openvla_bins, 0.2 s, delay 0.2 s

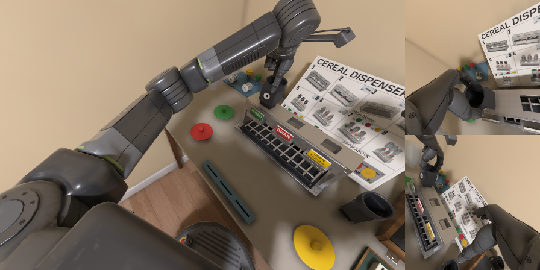R 414 4 283, 9 47 88, 34 -84 42, 96, tips 15 -12 123, 21 106 124, 4 106 125, -13 107 122, -28 104 102. L 246 -179 500, 4 61 79, -43 72 -54, 61, tips 16 -7 125, 24 -83 125, 6 -83 125, -10 -42 56, -22 -42 51. Base. Head 26 48. Camera 545, -4 -61 -79

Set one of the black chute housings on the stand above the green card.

128 128 128 128 128 128 255 128 128 128 128 128 128 128 128 128 128 128 128 128 128 128 128 132 133 128 128 128 123 128 128 128 128 128 128 128 128 128 128 128 128 128 128 128 128 128 128 128 128
